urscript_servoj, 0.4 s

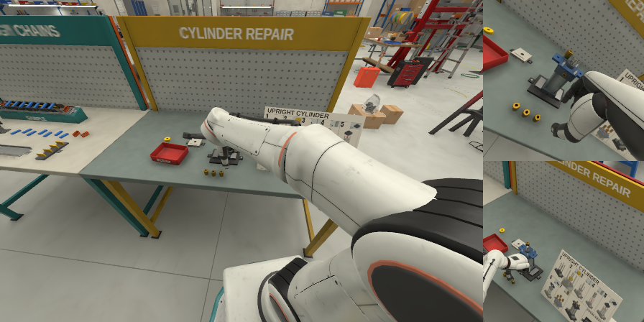R joints -22 -12 121 -50 51 48, 550 119 112, 6 -1 -100, 95 -30 6, 39, tips 21 25 176, 21 108 178, 9 62 106, -14 57 94, -31 55 85. Torso joints 378. Base. Camera 22 144 589, 72 -11 -69, -16 -99 0
servoj([-0.3915, -0.2023, 2.1091, -0.8741, 0.8825, 0.8375])
rq_move(182)
set_thumb([0.021, 0.025, 0.176])
set_index([0.021, 0.108, 0.178])
set_middle([0.009, 0.062, 0.106])
set_ring([-0.014, 0.057, 0.094])
set_little([-0.031, 0.055, 0.085])
set_torso([0.378])
set_base([0.000, 0.000, 0.0000])

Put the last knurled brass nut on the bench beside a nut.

servoj([-0.3669, -0.0929, 1.7957, -0.9311, 1.1857, 0.7305])
set_thumb([0.022, 0.025, 0.176])
set_ring([-0.014, 0.057, 0.093])
set_little([-0.030, 0.056, 0.085])
set_base([0.000, 0.000, -0.0005])
